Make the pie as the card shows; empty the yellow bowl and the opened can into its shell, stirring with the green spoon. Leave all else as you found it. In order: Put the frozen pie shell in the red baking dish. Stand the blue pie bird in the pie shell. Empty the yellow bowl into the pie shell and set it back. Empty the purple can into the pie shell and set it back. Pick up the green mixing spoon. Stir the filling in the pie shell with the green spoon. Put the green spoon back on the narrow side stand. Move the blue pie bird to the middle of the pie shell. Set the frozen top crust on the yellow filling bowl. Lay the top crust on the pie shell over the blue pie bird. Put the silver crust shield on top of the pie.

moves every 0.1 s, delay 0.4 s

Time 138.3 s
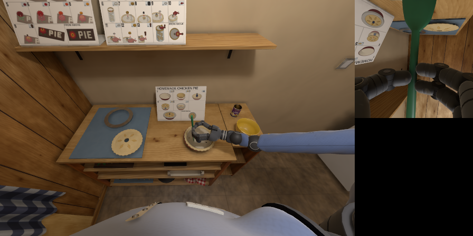C549 R523658367407512535465500406005t500484659i515512660m485513661e679578296 E500549

hold
hold
hold
hold
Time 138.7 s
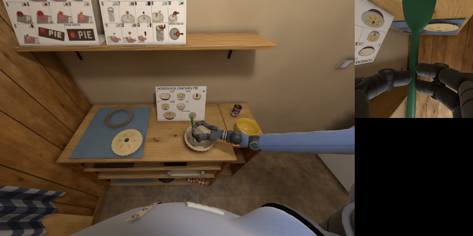C549 R523658367407512535465500406005t500484659i515512660m485513661e679578296 E500549

hold
hold
hold
hold
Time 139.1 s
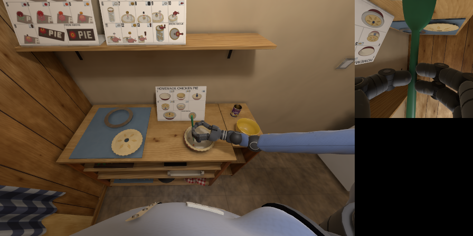C549 R523658367407512535465500406005t500484659i515512660m485513661e679578296 E500549

hold
hold
R496495502499500496500
R491491504497500491500
